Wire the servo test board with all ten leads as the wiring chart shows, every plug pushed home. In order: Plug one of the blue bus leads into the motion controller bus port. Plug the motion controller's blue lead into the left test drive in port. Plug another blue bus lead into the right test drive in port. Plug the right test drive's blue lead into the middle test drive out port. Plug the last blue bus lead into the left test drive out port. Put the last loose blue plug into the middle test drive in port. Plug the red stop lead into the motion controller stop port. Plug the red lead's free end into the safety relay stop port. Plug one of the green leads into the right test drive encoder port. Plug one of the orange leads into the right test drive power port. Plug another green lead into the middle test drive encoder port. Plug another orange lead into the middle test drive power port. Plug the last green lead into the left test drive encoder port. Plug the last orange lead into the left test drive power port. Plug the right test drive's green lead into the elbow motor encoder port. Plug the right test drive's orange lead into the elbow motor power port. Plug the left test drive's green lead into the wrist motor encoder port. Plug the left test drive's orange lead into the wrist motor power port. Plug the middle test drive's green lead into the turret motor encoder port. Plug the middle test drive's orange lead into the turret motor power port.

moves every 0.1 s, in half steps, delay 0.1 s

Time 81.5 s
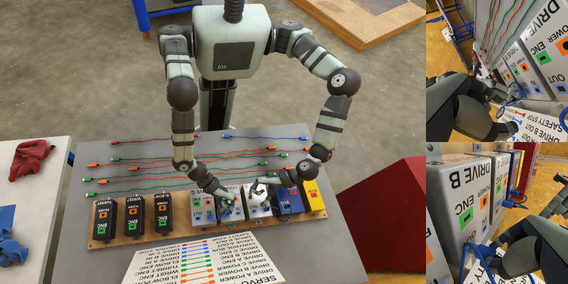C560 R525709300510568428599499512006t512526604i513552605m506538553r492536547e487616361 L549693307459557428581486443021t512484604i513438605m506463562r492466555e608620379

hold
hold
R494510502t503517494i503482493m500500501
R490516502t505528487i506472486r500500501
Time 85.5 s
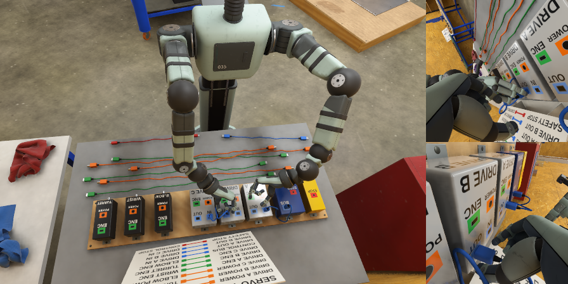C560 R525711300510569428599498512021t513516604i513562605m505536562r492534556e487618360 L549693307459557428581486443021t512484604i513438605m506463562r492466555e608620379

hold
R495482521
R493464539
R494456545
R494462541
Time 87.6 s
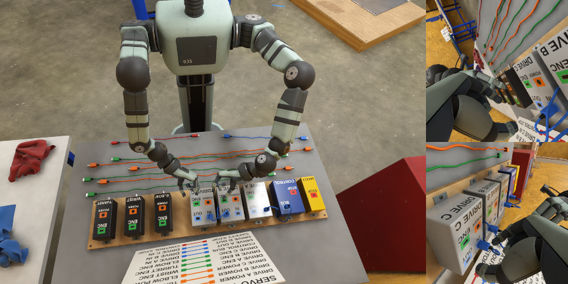C560 R489703315510568428599498512021t513516604i513562605m505536562r492534556e456607369 L514693312459557429581485443021t512484604i513438605m506463562r492466555e576620384

hold
hold
hold
hold
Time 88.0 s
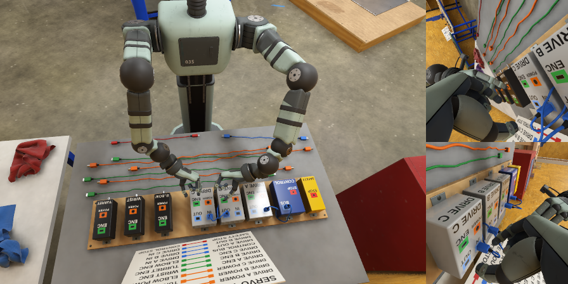C560 R492703314510569428599499512021t513516604i513562605m505536562r492534556e456607369 L517694312459557429581486443021t512484604i513438605m506463562r492466555e576620384

hold
R499498503
hold
hold
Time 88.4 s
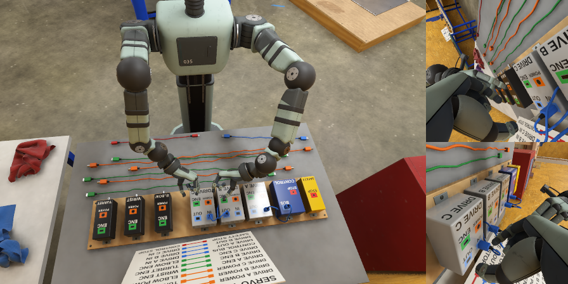C560 R490703315510569428599498512021t513516604i513562605m505536562r492534556e455607369 L516693312459557429581486443021t512484604i513438605m506463562r492466555e575620384

L500498506502498499500i500499500
L502498521511488500500t500497500i500503500
L505496536522474500500t500498500i500502500
L509496552532462500500t501493499i501506499m500500498r500500498
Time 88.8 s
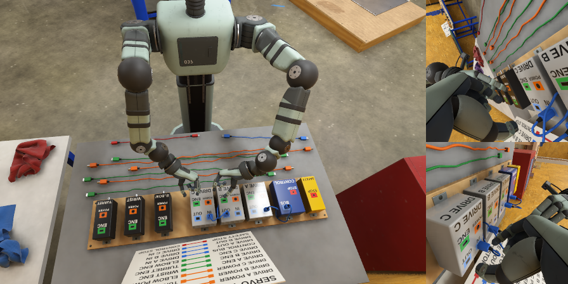C560 R491703315510569428599498512021t513516604i513562605m505536562r492534556e455607369 L517694315464561430584489447019t513483604i513438605m506463562r492466555e576618384

L512498564540454499500t500499500i500501500m499500500r499500500
L514498570547448499500t500499500i500501500r499500500
L514498570547446499500t500496500i500504500m500500499r500500499
L514500570547448499500t500502500i500498500m500500501r501500501
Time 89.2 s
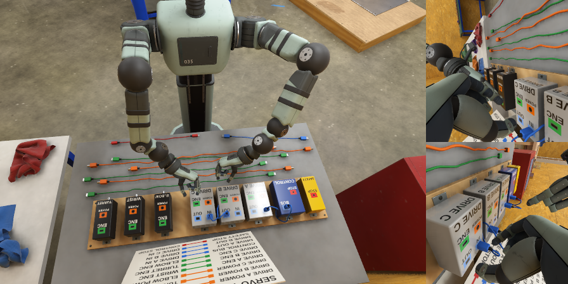C560 R491703315510569428599498512021t513516604i513562605m505536562r492534556e455607369 L521694328487581443598500478015t513480604i513441605m505463562r491466555e581607390

L513500568548450501500t500497500i500503500m500501500r501500500e517476521
L516504569546448504500t499502501i499498501m500500501r500500501
L519508572547448506500t500501500
L520512574545448511500t500502500
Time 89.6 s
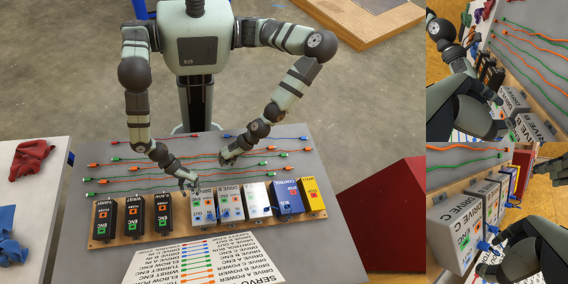C560 R491703315510569428599498512021t513516604i513562605m505536562r492534556e455607369 L525696344503596471598502517014t513479604i513442605m505464562r492466555e585601395

L520516576542448516500
L524522579541446523500
L524528581538446526500
L525536582535448529500
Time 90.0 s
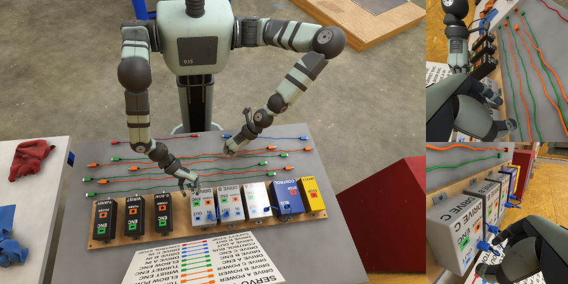C560 R491703315510569428599498512021t513516604i513562605m505536562r492534556e455607369 L530700361495600502584503555016t513480604i512441606m505463562r492466555e593602401

L525538582530448533500
L528542584527446537500
L528544584526446539500e569586591
L528544584523448538500e558584600
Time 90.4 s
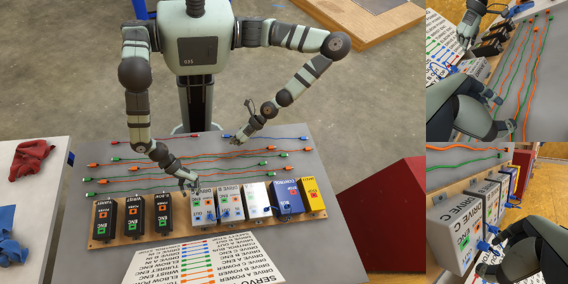C560 R491703315510569428599498512021t513516604i513562605m505536562r492534556e455607369 L535709379466593516555506584016t513480604i512441606m505463562r492466555e608615414

L527544582523450536500e542576599
L523552571521450537500
L519556555515454535500
L515556533508462527500
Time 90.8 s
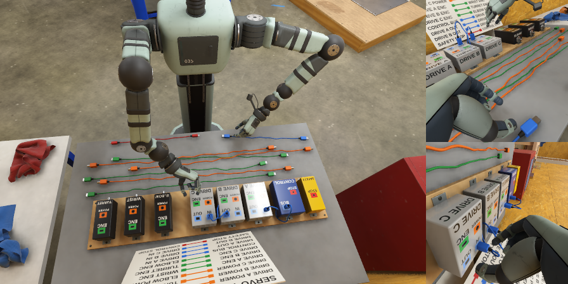C560 R491703315510569428599498512021t513516604i513562605m505536562r492534556e455607369 L540719394437577511519501598016t513480604i512441606m505463562r492466555e618631435

L508550514503470520500
L500530504501484513500
L497510503500494504500
hold
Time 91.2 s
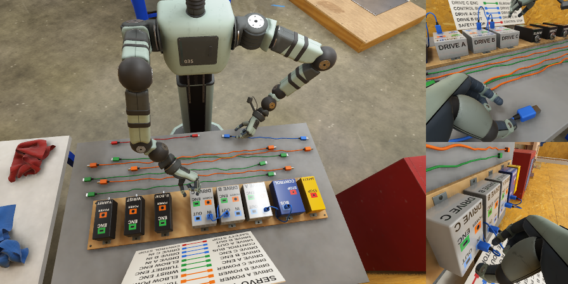C560 R491703314510569428599498512021t513516604i513562605m505536562r492534556e455608369 L541727397426567501502500600016t513480604i512441606m505463562r492466555e616642433

hold
hold
L498498501
R496500501
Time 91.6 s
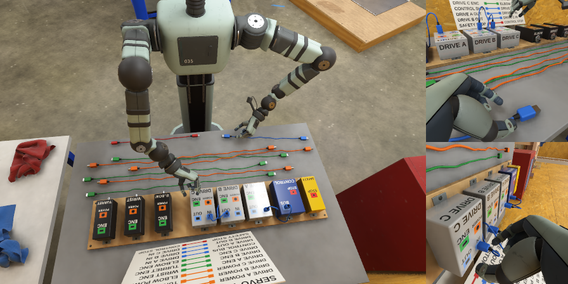C560 R491703315510569428599498512021t513516604i513562605m505536562r492534556e455607369 L541727397426567501501500600016t513480604i512441606m505463562r492466555e616643433

R496500500
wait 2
R497498503
hold
L485504499
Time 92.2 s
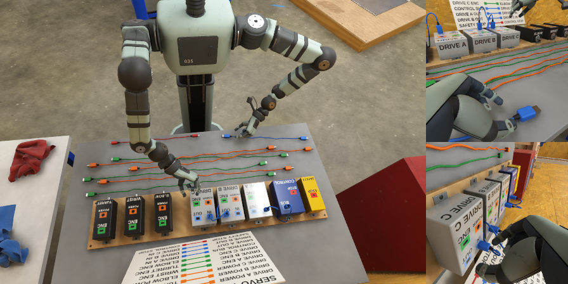C560 R491703315510569428599498512021t513516604i513562605m505536562r492534556e455608368 L541727397426567501501500600016t513480604i512441606m505463562r492466555e616643433

L461516498500502500500
L451528500500504500500
L460532501
L475526501
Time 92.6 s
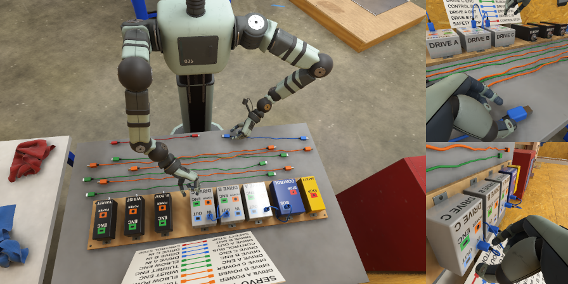C560 R490703315510569428599498512021t513516604i513562605m505536562r492534556e455608369 L534730396426567502503500600016t513480604i512441606m505463562r492466555e613648427

L490512502
L497502503
hold
hold
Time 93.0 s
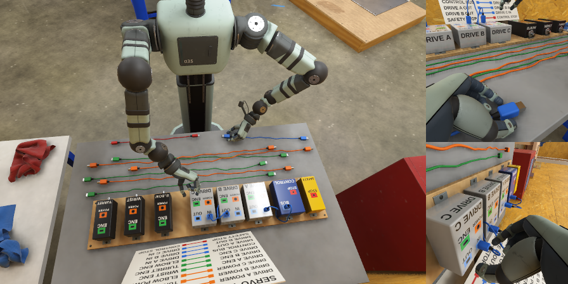C560 R490703315510569428599498512021t513516604i513562605m505536562r492534556e455608369 L531734396425567502503500600016t513480604i513440606m505463562r492466555e611652424

L499498503i500501499
L499496503t500499500i500504499
L498494501t500495500i500506499
Lt500496500i500504500
